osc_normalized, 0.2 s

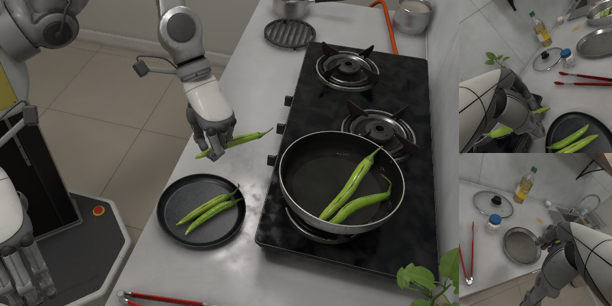R 646 78 280, 0 0 -100, 100 0 0, 104, tips 9 -10 133, 25 112 135, 7 113 135, -11 113 131. L 534 410 221, 6 -4 -100, -99 -12 -6, 0, tips 18 -39 122, 19 -60 123, 7 -49 68, -11 -47 60. Camera 1048 176 835, -59 32 -74, 47 88 1

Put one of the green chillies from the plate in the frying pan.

[0.000, 0.002, 0.000, 0.000, 0.000, 0.000, -1.00, 0.000, 0.000, 0.000, 0.000, 0.000, 0.000, 0.000, 0.000, 0.000, 0.000, 0.000, 0.000, 0.201, 0.188, 0.088, -0.033, 0.016, 0.170, 0.99, 0.000, 0.000, 0.000, 0.000, 0.000, 0.000, 0.000, 0.000, 0.000, 0.000, 0.000, 0.000]
